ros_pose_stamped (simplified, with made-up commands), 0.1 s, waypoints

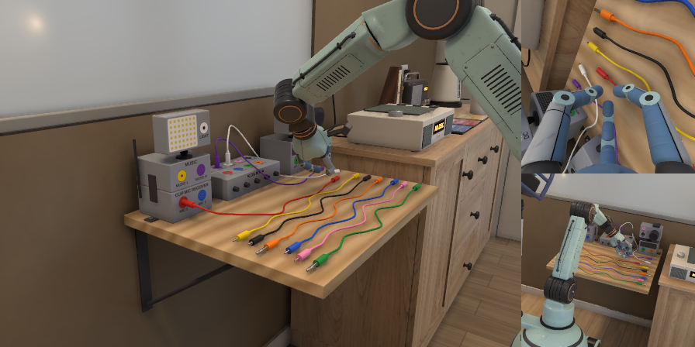R 532 -184 56, 1 -68 -73, 1 73 -68, 18, tips 0 -17 147, 15 8 147, -15 8 146. Base. Camera 17 776 348, 58 -77 -28, -80 -60 0
pose: {position: {x: 0.5319, y: -0.1838, z: 0.0563}, orientation: {x: 0.002, y: 0.931, z: -0.365, w: 0.008}}
gripper: {position: 0.0184}
thumb: {thumb_x: 0.0000, thumb_y: -0.0174, thumb_z: 0.1470}
index: {index_x: 0.0149, index_y: 0.0085, index_z: 0.1469}
middle: {middle_x: -0.0148, middle_y: 0.0084, middle_z: 0.1465}
base: {forward: 0.0000, left: 0.0000, turn_left: 0.000}

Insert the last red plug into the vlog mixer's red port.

pose: {position: {x: 0.5310, y: -0.1908, z: 0.0494}, orientation: {x: 0.002, y: 0.929, z: -0.370, w: 0.001}}
gripper: {position: 0.0188}
thumb: {thumb_x: 0.0000, thumb_y: -0.0171, thumb_z: 0.1469}
index: {index_x: 0.0146, index_y: 0.0084, index_z: 0.1468}
middle: {middle_x: -0.0157, middle_y: 0.0088, middle_z: 0.1472}
base: {forward: -0.0003, left: 0.0001, turn_left: 0.000}
